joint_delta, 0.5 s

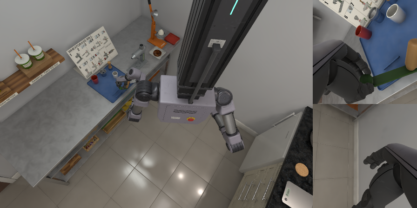R joints -48 26 128 0 -55 0, 200 -385 55, -15 -36 -92, 93 26 -25, 96, tips 15 -12 123, 26 105 124, 5 106 125, -16 106 122, -40 102 103. L joints -6 12 117 -30 -109 44, 314 431 162, -36 15 -92, -48 -88 5, 16, tips 15 -33 124, 22 -64 125, 5 -64 125, -12 -42 56, -28 -40 51. Torso joints 689. Base. Camera -515 196 1475, 47 -4 -88, 4 -100 7

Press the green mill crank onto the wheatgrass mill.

R500499500500499499500t500500500i500500500r500500500 L499501501501500501486t507457474i498525489m500524488r500500500l500500500 B605425458
